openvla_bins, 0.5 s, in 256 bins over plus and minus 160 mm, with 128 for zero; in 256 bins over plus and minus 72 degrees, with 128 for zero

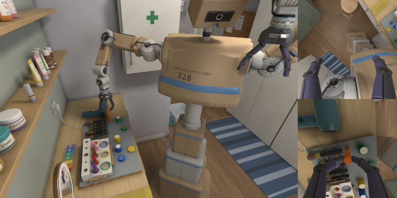R -300 76 1182, 0 84 54, 100 -2 2, 15, tips 0 -15 145, 0 16 146. L 419 -108 595, 1 84 54, -93 -20 32, 126, tips 0 75 146, 0 -74 147. Base. Camera 1620, -1 -84 -54

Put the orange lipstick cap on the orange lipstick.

128 152 142 129 129 127 3 128 120 131 128 139 132 128 128 128 128 128 128 255 128 128 128 128 128 128 128 128 128
